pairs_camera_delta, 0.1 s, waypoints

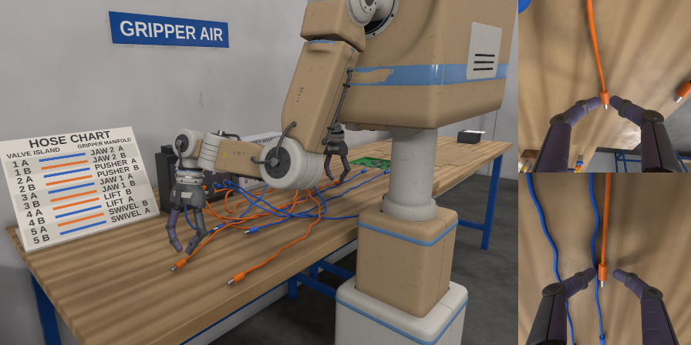R 297 20 1370, 7 95 30, -69 -17 70, 24, tips 0 -21 146, 0 20 146. L -171 171 813, -9 100 3, 88 9 -47, 12, tips 0 15 145, 0 -13 145. Base. Camera 416, -3 -96 -27

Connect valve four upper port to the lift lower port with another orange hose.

R: position x=-10 y=-2 z=+10 rotation rx=+0.1 ry=+0.0 rz=+0.1 grip=+1 thumb thumb_x=+0 thumb_y=+0 thumb_z=+0 index index_x=+0 index_y=-1 index_z=+0 | L: position x=+0 y=+7 z=+6 rotation rx=-3.9 ry=-2.4 rz=+1.6 grip=+3 thumb thumb_x=+0 thumb_y=+2 thumb_z=+1 index index_x=+0 index_y=-4 index_z=+2 | base forward=+0 left=+0 turn_left=+0.0
